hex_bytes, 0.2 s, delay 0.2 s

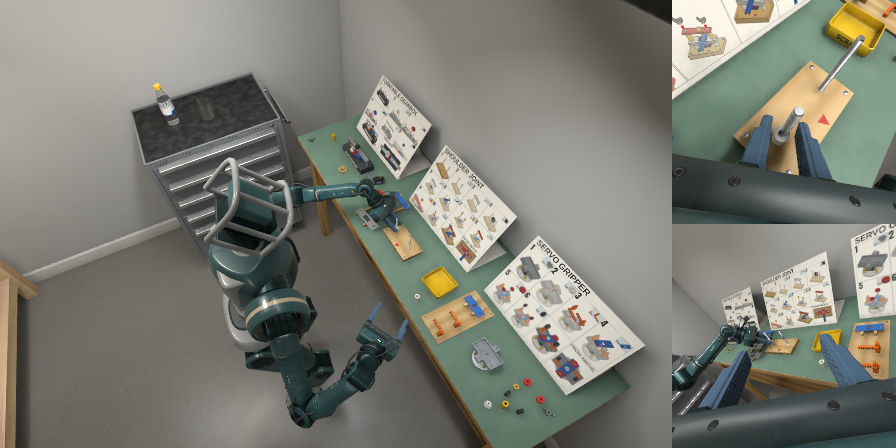R 89 1122 499, 46 19 87, 82 28 -50, 78. L 161 1372 1003, 58 70 -41, -57 0 -82, 27. Base. Camera 1427, -5 80 60, 100 6 0

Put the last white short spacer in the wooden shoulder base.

72687CA8080668673DAB79258166807F1802814BA7800800800
